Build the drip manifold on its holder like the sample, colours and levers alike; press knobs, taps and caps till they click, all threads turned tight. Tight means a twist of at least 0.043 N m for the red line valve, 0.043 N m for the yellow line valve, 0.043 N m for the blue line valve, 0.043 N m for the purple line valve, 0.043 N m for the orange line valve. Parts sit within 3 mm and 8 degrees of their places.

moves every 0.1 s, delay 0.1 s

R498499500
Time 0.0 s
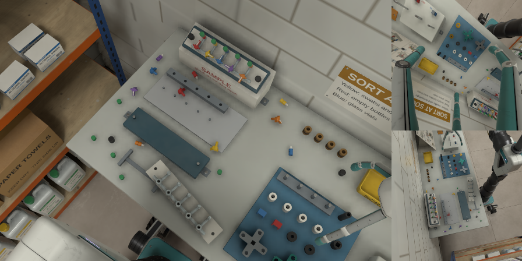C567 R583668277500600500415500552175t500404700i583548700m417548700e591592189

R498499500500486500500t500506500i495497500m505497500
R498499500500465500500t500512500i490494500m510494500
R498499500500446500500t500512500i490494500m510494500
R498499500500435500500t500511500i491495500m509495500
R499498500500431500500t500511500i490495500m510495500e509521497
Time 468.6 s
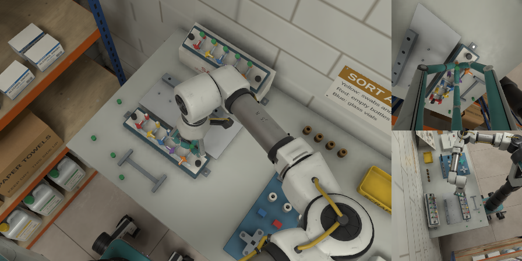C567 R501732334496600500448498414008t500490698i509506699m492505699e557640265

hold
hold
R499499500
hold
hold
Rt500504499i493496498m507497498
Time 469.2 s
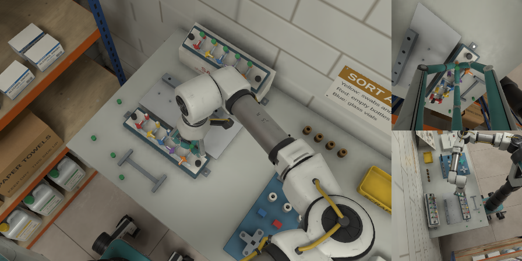C567 R501732334496600500448498414008t500490698i510506699m492505699e557640265

Rt500499500i500500501m500500501
Ri501500500m499500500
Rt500498500i501501500m499501500
Rt500498500i501501499m498501499
Rt500497500i502501500
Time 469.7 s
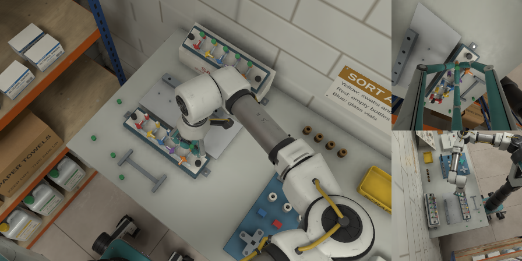C567 R501732334496600500448498414013t500487699i512507699m490506699e557640265

Rt500493500i506504500m492504500
Rt500493500i506503500
hold
Rt500498501i502501500
hold
Rm499500500
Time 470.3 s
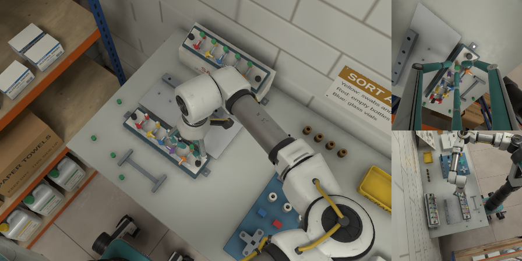C567 R501732334496600500448498414030t500479700i518510699m482510700e557640265

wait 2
R498491500t500506500i496498500m505498500
R498485500
R498484499500500497500t500506500i496498500m505498500
R498489498500500495500t500506500i496498500m504497500
Rt500506500i496498500m504497500
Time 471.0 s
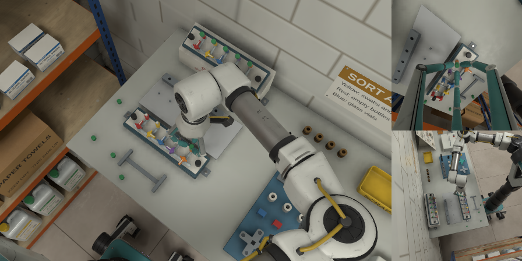C567 R501728334498600500448499414017t500487700i514508699m487508700e557638266

Rt500506500i496498500m504497500
Rt500506500i496497500m504497500
Rt500506500i496497500m504497500
Rt500505500i496497500m505498500
R499499500i496498500m505498500
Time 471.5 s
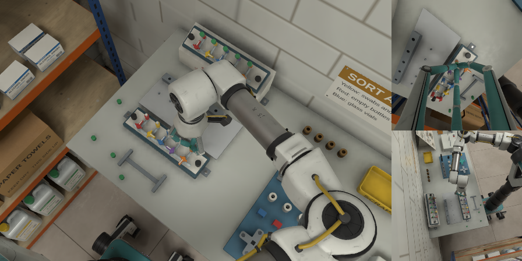C567 R501728334500600500448500414002t500496700i508504699m493504700e556637266

Ri496498500m505497500
Ri495497500
Rt500505498i496497498m505496497
Rt500506497i494497497m507496496
Rt500506498i495497497m506496497
Rt500506498i494496498m507495497
Ri494496498m507495497
hold
R498500499
R498503499
R498506499t500505498
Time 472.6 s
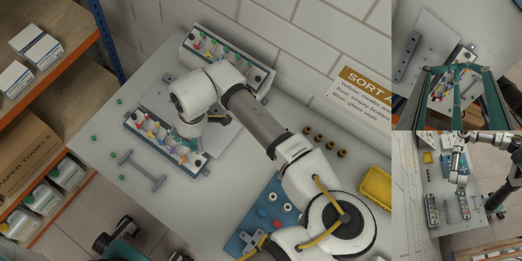C567 R501729334500600500448500414000t500496700i506504700m495504700e556637266

R498508500
R498509500t500510497i491494496m510493496
R498511500i490494496m511493496
R499514500t500511496i489493495m512492495
R498516499t500512496i487492494m513491494
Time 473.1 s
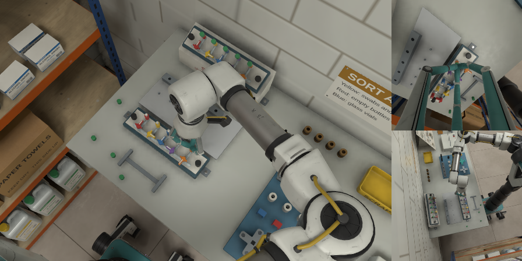C567 R501729334500600501448501414000t500498699i506505700m496505699e556638267

R499517499t500512496i486491494m514490494
Rt500513496i484490493m515489494
Rt500513495i483489492m517488493
Rt500515495i481488492m518487493
Ri480487491m519486492
Rt500516494i478486490m521486491
